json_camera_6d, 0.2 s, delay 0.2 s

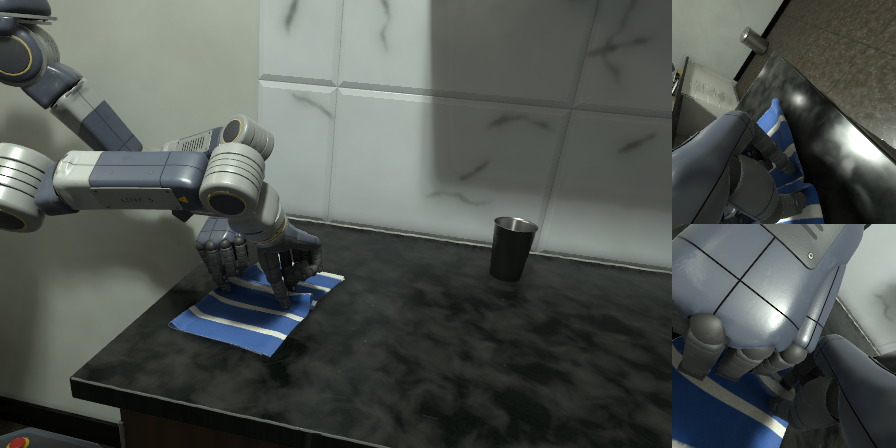R -71 111 710, 13 95 29, 32 -31 89, 0, tips 15 36 125, 16 55 126, 6 43 74, -10 40 66, -22 39 59. L -170 95 734, 13 95 29, 31 -32 90, 16, tips 15 -15 125, 17 -49 125, 6 -44 74, -10 -40 66, -21 -39 59. Camera 1219, 7 -93 -36
{"right": {"position": [-0.071, 0.111, 0.710], "rotation": [-0.939, 0.019, 0.344, 0.321, -0.314, 0.894], "gripper": 0.000, "thumb": [0.015, 0.036, 0.125], "index": [0.016, 0.055, 0.126], "middle": [0.006, 0.043, 0.074], "ring": [-0.010, 0.040, 0.066], "little": [-0.022, 0.039, 0.059]}, "left": {"position": [-0.170, 0.095, 0.734], "rotation": [-0.941, 0.021, 0.337, 0.313, -0.317, 0.895], "gripper": 0.016, "thumb": [0.015, -0.015, 0.125], "index": [0.017, -0.049, 0.125], "middle": [0.006, -0.044, 0.074], "ring": [-0.010, -0.040, 0.066], "little": [-0.021, -0.039, 0.059]}}

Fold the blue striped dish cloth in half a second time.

{"right": {"position": [-0.071, 0.113, 0.710], "rotation": [-0.940, 0.017, 0.342, 0.320, -0.309, 0.896], "gripper": 0.000, "thumb": [0.016, 0.046, 0.123], "index": [0.018, 0.044, 0.123], "middle": [0.006, 0.043, 0.073], "ring": [-0.010, 0.041, 0.065], "little": [-0.021, 0.040, 0.058]}, "left": {"position": [-0.170, 0.097, 0.735], "rotation": [-0.941, 0.018, 0.337, 0.314, -0.319, 0.894], "gripper": 0.000, "thumb": [0.016, -0.034, 0.123], "index": [0.019, -0.038, 0.120], "middle": [0.006, -0.044, 0.071], "ring": [-0.010, -0.040, 0.063], "little": [-0.021, -0.039, 0.057]}}
